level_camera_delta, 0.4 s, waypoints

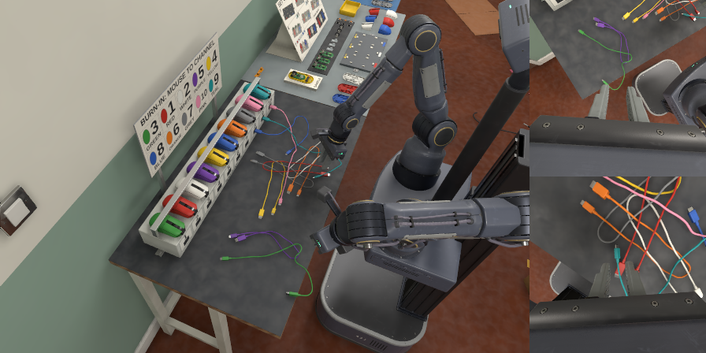R 236 1105 922, -21 97 -7, -32 0 95, 22. L 156 842 467, -21 91 35, 85 0 52, 26. Base. Camera 1187, 2 79 61, 100 -2 0

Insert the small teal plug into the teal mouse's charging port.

R500514500500500500500 L500500500 B500500500
